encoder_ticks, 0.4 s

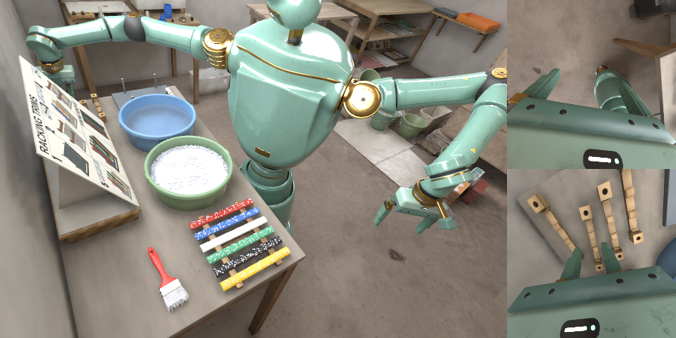R joints 76 87 -74 56 -116 99 68, 364 -723 876, 0 1 -100, -77 64 0, 37. L joints 42 120 -47 130 124 -76 59, 300 470 936, 1 0 -100, 34 -94 0, 110. Torso joints 255. Base. Camera 899 217 1520, -68 -22 -70, -44 89 15
2916,3039,1210,2690,729,3172,2827,37,2522,3413,1516,3523,3461,1187,2714,110,255,0,0,2048

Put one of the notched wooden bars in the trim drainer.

2820,2997,1179,2684,844,3016,2910,37,2522,3413,1516,3523,3461,1187,2714,110,255,0,0,2048
